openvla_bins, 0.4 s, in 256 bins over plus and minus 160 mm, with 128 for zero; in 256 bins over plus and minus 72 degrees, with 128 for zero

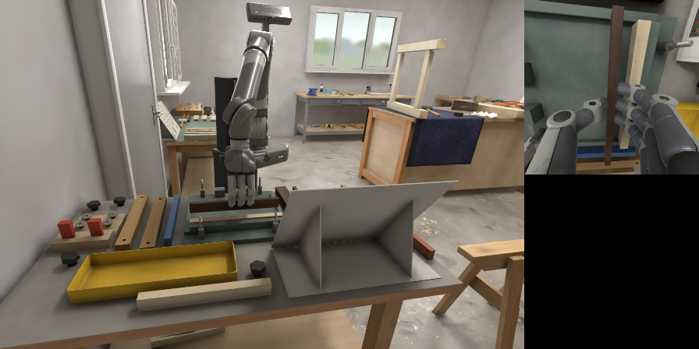R -75 82 912, -2 95 31, 20 31 -93, 8, tips 0 -16 174, 30 15 177, 0 15 177, -30 15 178. Base. Camera 1353, 3 -93 -37

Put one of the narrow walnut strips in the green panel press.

128 145 136 127 127 131 0 128 128 128 128 128 128 128 128 128 128 128 128 128 128 128
